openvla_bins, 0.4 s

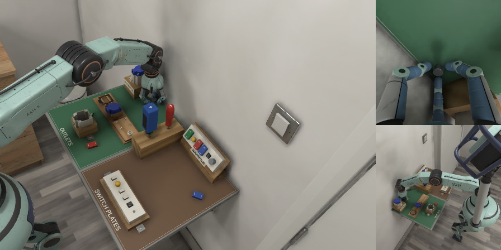R -149 -115 1365, -3 61 79, -86 -42 29, 34, tips 0 -25 147, 22 12 146, -22 12 147. Base. Camera 1776, 14 -66 -74

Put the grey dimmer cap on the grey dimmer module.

128 127 127 128 128 128 52 128 132 128 125 126 128 132 126 128 128 128 128
